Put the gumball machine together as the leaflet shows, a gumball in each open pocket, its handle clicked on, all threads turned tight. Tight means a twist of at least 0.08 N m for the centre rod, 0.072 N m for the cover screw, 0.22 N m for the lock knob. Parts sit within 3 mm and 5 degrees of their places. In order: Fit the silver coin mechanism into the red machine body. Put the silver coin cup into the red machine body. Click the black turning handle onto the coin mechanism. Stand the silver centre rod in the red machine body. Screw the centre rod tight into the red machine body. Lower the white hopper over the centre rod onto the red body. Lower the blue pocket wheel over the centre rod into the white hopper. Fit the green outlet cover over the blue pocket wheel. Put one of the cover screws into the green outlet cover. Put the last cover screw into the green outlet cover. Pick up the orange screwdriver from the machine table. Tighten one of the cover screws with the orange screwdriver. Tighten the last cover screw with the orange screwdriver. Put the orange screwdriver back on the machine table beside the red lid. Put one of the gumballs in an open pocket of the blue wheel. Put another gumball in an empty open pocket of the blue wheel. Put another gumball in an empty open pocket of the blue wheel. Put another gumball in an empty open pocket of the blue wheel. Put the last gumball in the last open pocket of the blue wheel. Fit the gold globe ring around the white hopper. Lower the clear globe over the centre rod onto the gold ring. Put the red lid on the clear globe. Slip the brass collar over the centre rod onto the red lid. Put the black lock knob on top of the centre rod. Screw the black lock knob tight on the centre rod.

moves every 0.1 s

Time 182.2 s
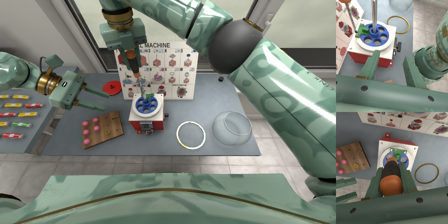C560 R473563335500600501589499546029e535528303 L448576307580560500499501400046e366531247 E500560

R500500498500441500500e499500501
R500500499500447500500
R500503499500472500500
R500506499500502500500
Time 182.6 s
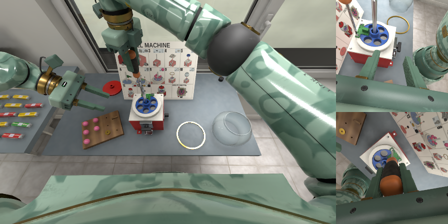C560 R473564334500600500541500591029e535529303 L448576307580560500499501400046e366531247 E500560

R501504500500530500500
R502501501500548500500
R501501501500557500500
R501501501500558499500
